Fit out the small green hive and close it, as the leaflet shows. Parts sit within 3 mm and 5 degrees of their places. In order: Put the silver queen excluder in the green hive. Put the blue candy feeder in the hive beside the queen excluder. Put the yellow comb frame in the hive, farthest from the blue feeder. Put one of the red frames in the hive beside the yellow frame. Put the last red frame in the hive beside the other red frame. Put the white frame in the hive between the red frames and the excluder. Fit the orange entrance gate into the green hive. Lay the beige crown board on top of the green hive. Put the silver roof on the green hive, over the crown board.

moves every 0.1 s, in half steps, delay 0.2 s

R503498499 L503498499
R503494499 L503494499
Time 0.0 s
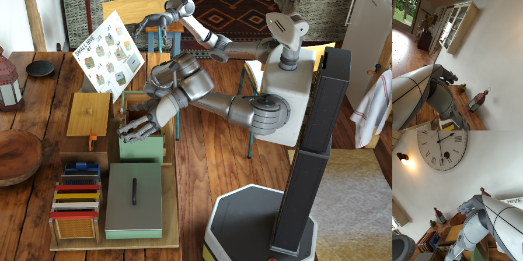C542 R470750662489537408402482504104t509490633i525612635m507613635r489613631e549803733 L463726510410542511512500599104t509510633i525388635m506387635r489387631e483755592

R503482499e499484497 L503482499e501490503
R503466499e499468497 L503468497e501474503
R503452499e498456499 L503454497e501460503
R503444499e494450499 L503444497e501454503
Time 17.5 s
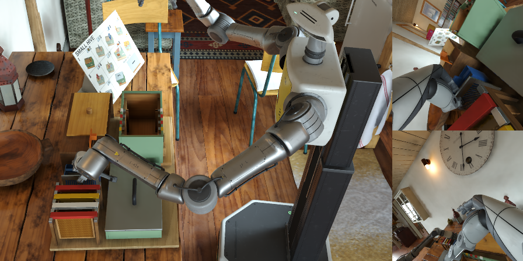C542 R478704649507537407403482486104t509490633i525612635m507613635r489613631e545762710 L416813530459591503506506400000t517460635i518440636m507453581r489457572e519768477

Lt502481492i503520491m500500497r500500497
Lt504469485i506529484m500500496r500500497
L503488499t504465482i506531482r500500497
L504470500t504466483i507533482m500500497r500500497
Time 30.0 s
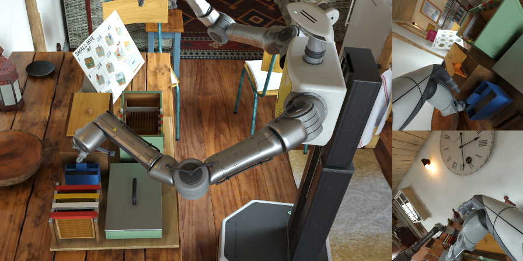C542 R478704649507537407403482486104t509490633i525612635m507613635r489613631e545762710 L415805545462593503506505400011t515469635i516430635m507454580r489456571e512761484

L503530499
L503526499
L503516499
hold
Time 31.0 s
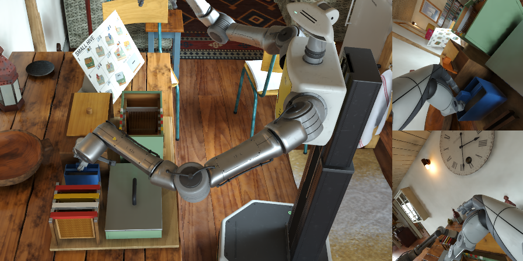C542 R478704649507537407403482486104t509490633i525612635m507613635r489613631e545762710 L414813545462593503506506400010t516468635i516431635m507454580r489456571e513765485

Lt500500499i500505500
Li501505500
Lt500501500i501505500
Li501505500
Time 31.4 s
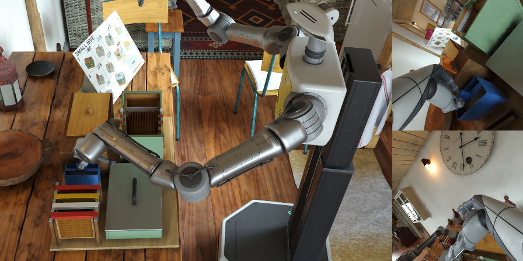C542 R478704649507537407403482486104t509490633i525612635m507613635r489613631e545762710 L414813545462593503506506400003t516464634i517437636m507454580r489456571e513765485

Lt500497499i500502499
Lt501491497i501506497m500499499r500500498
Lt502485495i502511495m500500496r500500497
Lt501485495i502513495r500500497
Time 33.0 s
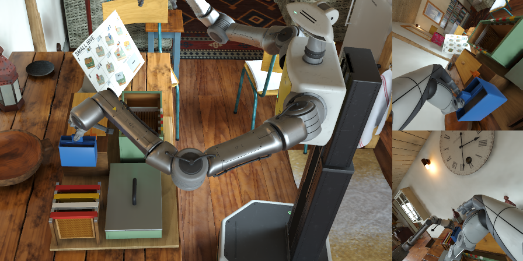C542 R478704649507537407403482486104t509490633i525612635m507613635r489613631e545762710 L415775545462592503506506400001t516463634i517440635m507452569r489454561e510745482

L527484543t501487496
L536496561t501487496
L544498577t501487496
L551498590t501487496
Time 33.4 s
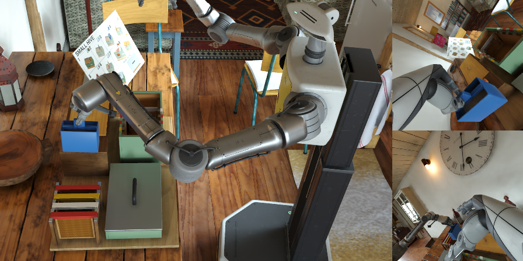C542 R478704649507537407403482486104t509490633i525612635m507613635r489613631e545762710 L418763553462593503506506400001t516463634i517440635m507452568r489454560e509740483

L557498597t501487496
L558498599t501487495
L559498597t501487495
L557496597t501487496
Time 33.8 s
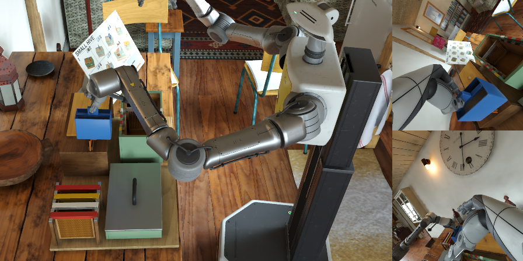C542 R478704649507537407403482485104t509490633i525612635m507613635r489613631e545762710 L428764572462593502506505400001t516463634i517440635m507452568r489454560e507742488

L557498597t501487496e484504550
L557498597t501487496e484502554
L559498597t501486496e483502561
L557498597t501486496
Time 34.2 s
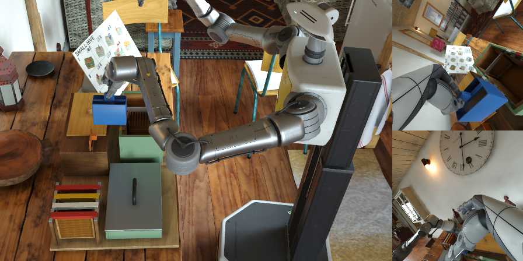C542 R478704650507537407403482485104t509490633i525612635m507613635r489613631e545762710 L439764592462593502506505400002t516464634i518440635m507452568r489454560e503743497

L557500597t501486496
L557500597t501486496
L555512591t501486496
L549532580t500486495
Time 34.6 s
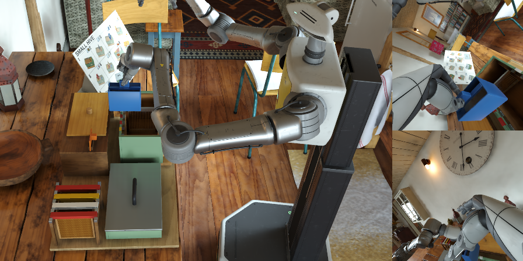C542 R478704650507537407403482486104t509490633i525612635m507613635r489613631e545762710 L451764613462593502506505400001t516463634i517440635m507452568r489454560e501744511

L540536562t500486495
L531522547t500486495
L523504531t500487496
L517498516t500487496
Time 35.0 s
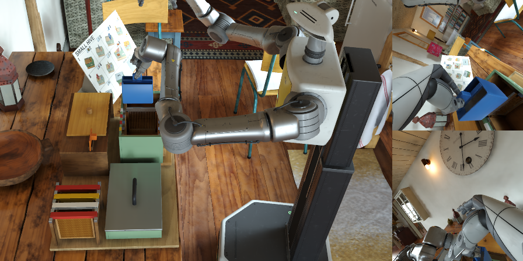C542 R478704650507537407403482486104t509490633i525612635m507613635r489613631e545762710 L459770628462593502506505400001t516463634i517440635m507452568r489454560e500748521

Lt500487496
Lt500486495
Lt500486495
L503496497500498500500t500486496
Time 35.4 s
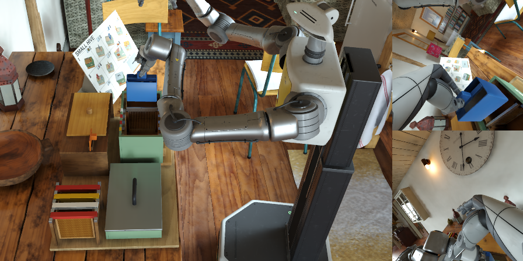C542 R478704650507537407403482486104t509490633i525612635m507613635r489613631e545762710 L462771633462592503506505400001t516463634i517440635m507452568r489454560e500749524

Lt500487496
Lt500487496
Lt500486495
Lt500486495
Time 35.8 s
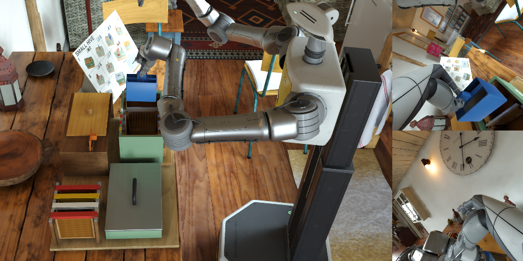C542 R478704650507537407403482486104t509490633i525612635m507613635r489613631e545762710 L462771633462593502507505400002t516463634i517440635m507452568r489454560e500749525

L502496496t500486495
L501496494t500487496
Lt500487496
Lt500487496
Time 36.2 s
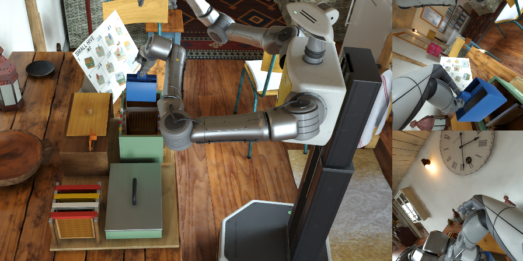C542 R478704650507537407403482486104t509490633i525612635m507613635r489613631e545762710 L462771633462593502507505400001t516463634i517440635m507452568r489454560e500749524

Lt500486496
Lt500486496
L503498499t500486496
L504516502t500486495
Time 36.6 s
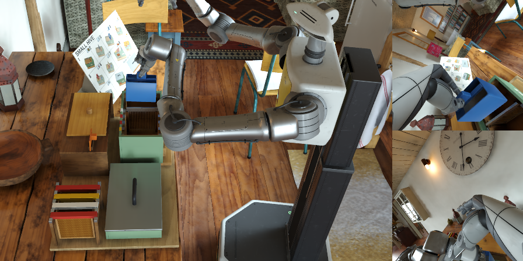C542 R478704650507537407403482486104t509490633i525612635m507613635r489613631e545762710 L462771633462593502507505400002t516463634i517440635m507452568r489454560e500749524

L504540502502500501500t500486495
L504564502t500486495
L503578499t500487496
L503584499t500487496
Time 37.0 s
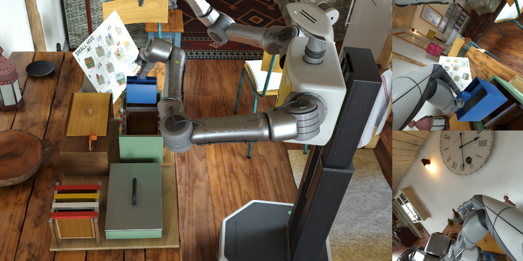C542 R478704650507537407403482486104t509490633i525612635m507613635r489613631e545762710 L462777633462592503507506400001t516463634i517440635m507452568r489454560e501754524

L503584499t500486496
L504580500t500486495
L503572499t500486495
L503554499t500486495
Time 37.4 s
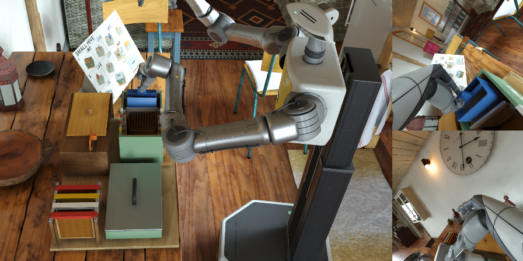C542 R478704650507537407403482486104t509490633i525612635m507613635r489613631e545762710 L462795634462592503507506400001t516463634i517440635m507452568r489454560e505765524

L503534499t500487496
L503522497t500487496
L503518497t500486496
L503510497t500486496
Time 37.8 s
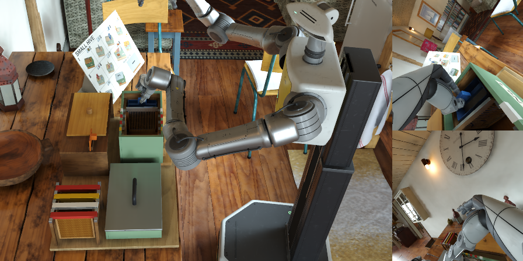C542 R478704650507537407403482486104t509490633i525612635m507613635r489613631e545762710 L462806634462592503507506400001t516463634i517440635m507452568r489454560e507771524

Lt500486495
Lt500486495
Lt500486495
Lt500490497i502510497
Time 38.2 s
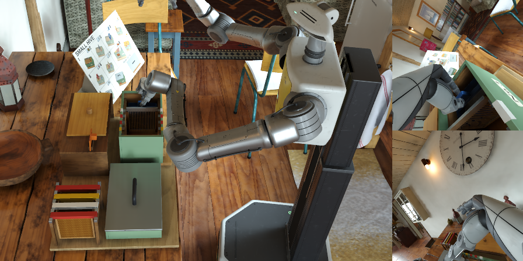C542 R478704650507537407403482486104t509490633i525612635m507613635r489613631e545762710 L462809634462592503507506400001t516463634i517440635m507452568r489454560e507772524

Lt500497499i501503499
Lt500501500i500500499
Li499499500
hold
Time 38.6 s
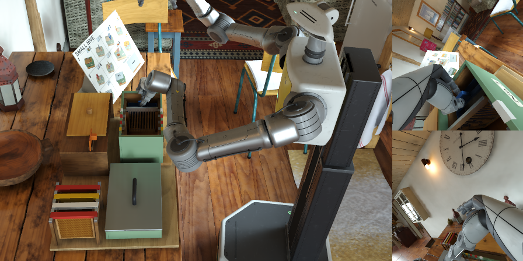C542 R478704650507537407403482486104t509490633i525612635m507613635r489613631e545762710 L462809634462592503507506400002t516464634i518440636m507452568r489454560e507772524

Lt500501500i500499500
Lt500502500i500497500
Lt499505500i499493500m500501503r500501503
Lt499505500i499493500m500501504r500502506
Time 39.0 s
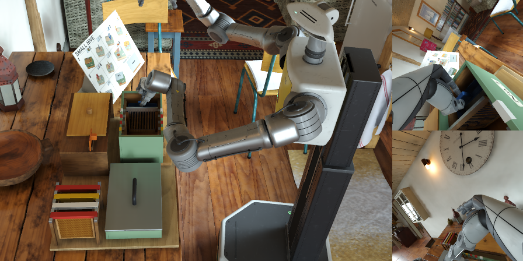C542 R478704650507537407403482486104t509490633i525612635m507613635r489613631e545762710 L462808634462592503507506400005t516466634i517438635m507452567r489454560e507772524

Lt499502500m499501508r500503507
L501496498t500499500i499496500m499499505r500501506
L503478499m500500503r500500505
L503456499i499496501m500500502
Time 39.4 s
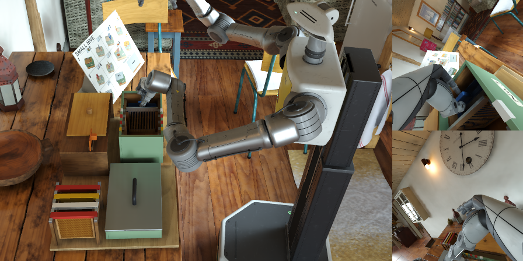C542 R478704650507537407403482486104t509490633i525612635m507613635r489613631e545762710 L462808634462592503507506400011t515470634i517433635m507453575r489457568e507772524

L503448499t500499500m500500502r500500502
L501454498i500500501m500500502
L501470498i500501500m500500502e493478501
L502486496m500500502e496486500
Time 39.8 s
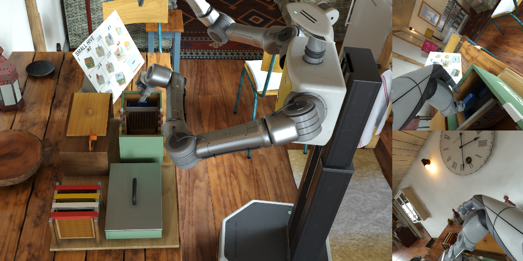C542 R478704650507537407403482486104t509490633i525612635m507613635r489613631e545762710 L462800634462592503507506400012t515469634i516429636m507453577r489456571e505767524

Lm500500502
Lm500500502
hold
hold
L503514497498502499500i500502500
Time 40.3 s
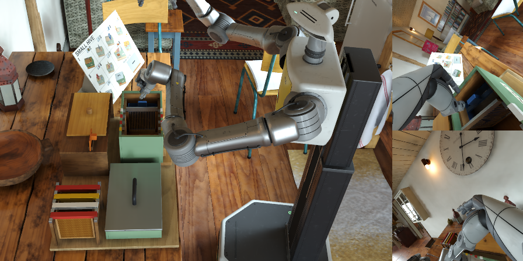C542 R478704650507537407403482486104t509490633i525612635m507613635r489613631e545762710 L462798634462592503507506400011t515469634i516430636m507453579r489456571e505765524

L504532495496504498500t500494499i501508498
L504536495t500499500i500503500
L504530495498502499500t500497499i500504499
L502526496t500501501i500498501
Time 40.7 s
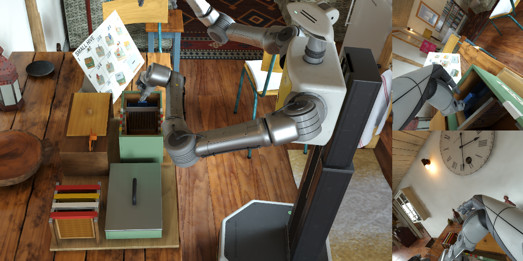C542 R478704650507537407403482486104t509490633i525612635m507613635r489613631e545762710 L462803634463593502505504400006t516466634i517435635m507453580r489456571e505767524

L502522496
L503512499
hold
hold
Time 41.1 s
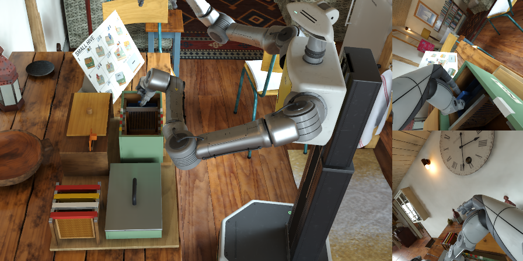C542 R478704650507537407403482486104t509490633i525612635m507613635r489613631e545762710 L462808633463593502505504400007t516466635i517433636m507453580r489456571e506769524

L502498496
Lt501496500i500503500
Lt501493500i500506500
Li500506500
Lt500499500i501507500
Lt501495498i501505498
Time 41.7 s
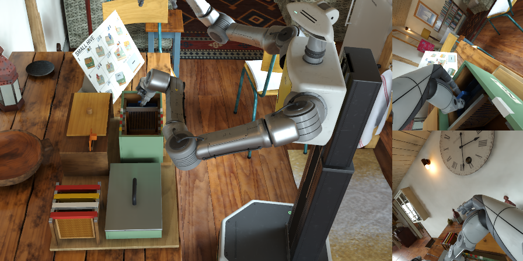C542 R478704650507537407403482486104t509490633i525612635m507613635r489613631e545762710 L462808633463593502505504400002t516463635i517437636m507453580r489456571e506770524

Lt501488496i501510496m500500498r500500498
Lt502483494i502514494m500500496r500500497
Lt502483494r500500497
Lt502484495m500500497r500500497
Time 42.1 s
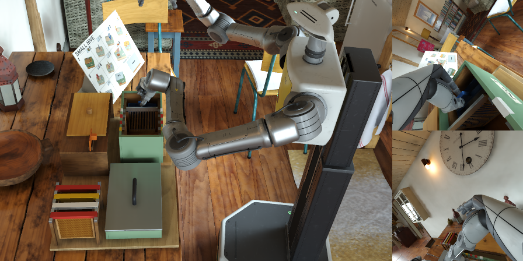C542 R478704650507537407403482486104t509490633i525612635m507613635r489613631e545762710 L462808633463593502505504400000t516462635i517439636m507453579r489456570e506770524

L503494499t502485495m500500497r500500497
L503492499t502485495m500500497r500500497
L503490499t502484495m500500497r500500497
Lt502484495m500500497r500499497
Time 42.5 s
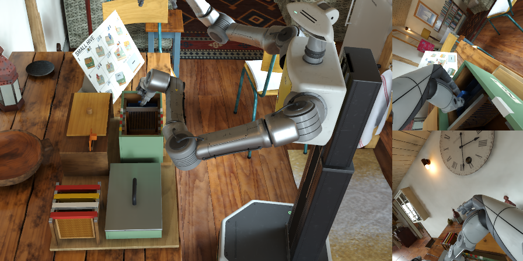C542 R478704650507537407403482486104t509490633i525612635m507613635r489613631e545762710 L462808633463593502505504400000t517462634i517439636m507453575r489456566e506770524

Lt502484495m500500497r500499497
L503494499500498500500t502485495i503515494m500500497
L502494501t502485495m500500497r500499498
L502496501t501485495m500499498
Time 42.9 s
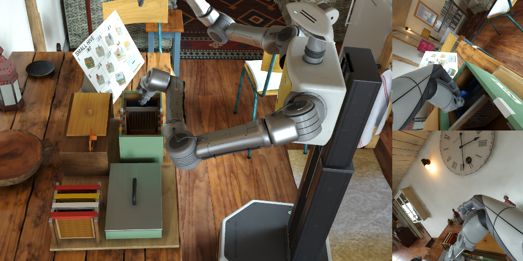C542 R478704650507537407403482486104t509490633i525612635m507613635r489613631e545762710 L462807633463593502505504400000t517461634i517439636m507452571r489455562e506769524

L500496500501498503500t502485495r500498499
Lt502485495m500499499
L503498499500498500500t502485495
L503500497
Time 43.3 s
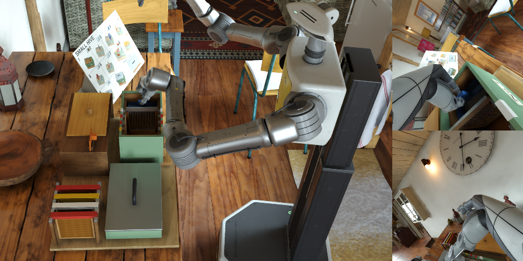C542 R478704650507537407403482486104t509490633i525612635m507613635r489613631e545762710 L462807634462593501507504400000t517461634i518439636m507451568r489454560e506770525

L503500497
L502500496
hold
hold
